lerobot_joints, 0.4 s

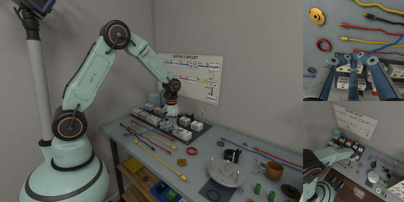R joints 15 23 109 3 41 -87, 433 -121 111, -1 0 -100, 35 94 0, 0, tips 0 -7 147, 6 1 145, -9 6 148. Torso joints 274. Base. Camera -147 -632 590, 61 70 -38, 74 -67 -5
{"j1.pos": 15.1, "j2.pos": 23.3, "j3.pos": 108.6, "j4.pos": 3.0, "j5.pos": 41.3, "j6.pos": -86.6, "grip.pos": 0, "thumb_x.pos": 0.0, "thumb_y.pos": -7.2, "thumb_z.pos": 147.1, "index_x.pos": 5.7, "index_y.pos": 0.5, "index_z.pos": 145.5, "middle_x.pos": -9.4, "middle_y.pos": 5.8, "middle_z.pos": 147.5, "t1.pos": 274.4, "forward.pos": 0.0, "left.pos": 0.0, "turn_left.pos": 0.0}

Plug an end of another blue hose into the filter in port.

{"j1.pos": 16.1, "j2.pos": 32.8, "j3.pos": 91.0, "j4.pos": 2.2, "j5.pos": 48.7, "j6.pos": -90.7, "grip.pos": 17, "thumb_x.pos": 0.0, "thumb_y.pos": 16.1, "thumb_z.pos": 132.2, "index_x.pos": -19.2, "index_y.pos": -11.4, "index_z.pos": 125.7, "middle_x.pos": 19.3, "middle_y.pos": -11.4, "middle_z.pos": 124.4, "t1.pos": 274.4, "forward.pos": 0.2, "left.pos": 0.1, "turn_left.pos": 0.0}
